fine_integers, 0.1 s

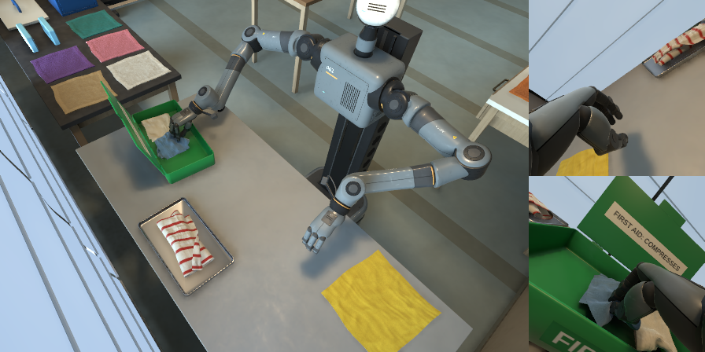R 642 -409 44, 35 -4 -93, 93 -11 36, 0, tips 15 37 123, 24 50 125, 6 49 125, -13 47 121. L 570 332 128, 16 2 -99, -98 -15 -16, 27, tips 17 -25 123, 25 -68 124, 6 -69 124, -14 -68 121. Base. Camera 1023 589 1106, -40 -45 -80, -77 64 3
64200,-40889,4353,21311,18912,3511,0,1508,3748,12309,2369,4959,12466,560,4925,12481,-1259,4736,12118,57050,33181,12765,-22868,19727,-1649,2651,1717,-2548,12309,2548,-6847,12441,560,-6851,12422,-1450,-6843,12110,0,0,0

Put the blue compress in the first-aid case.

63716,-40809,3837,21333,18909,3510,0,2195,7375,10408,2170,2669,11267,560,3707,11812,-1303,4722,12117,57051,33198,12752,-22869,19726,-1650,2630,1710,-2539,12307,2503,-6890,12515,560,-6858,12419,-1478,-6846,12107,-20,0,0
